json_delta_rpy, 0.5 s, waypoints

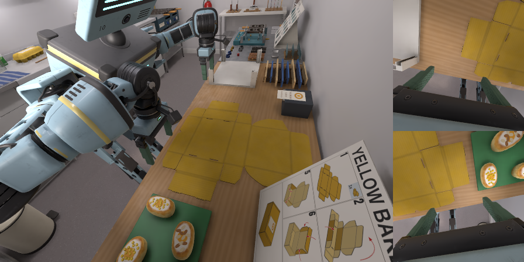R 387 -255 157, 0 0 -100, 1 -100 0, 110. L 386 249 160, 1 0 -100, 1 -100 0, 110. Base. Camera 645 -554 533, -31 68 -67, 94 33 -9

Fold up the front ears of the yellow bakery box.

{"right": {"position": {"x": -12.8, "y": 50.6, "z": -80.3}, "rotation": {"roll": 4.0, "pitch": -0.3, "yaw": 0.0}, "grip": 0.91}, "left": {"position": {"x": -9.2, "y": -71.3, "z": -59.4}, "rotation": {"roll": -3.2, "pitch": 0.3, "yaw": 0.0}, "grip": 0.91}, "base": {"forward": -0.1, "left": 0.0, "turn_left": 0.0}}
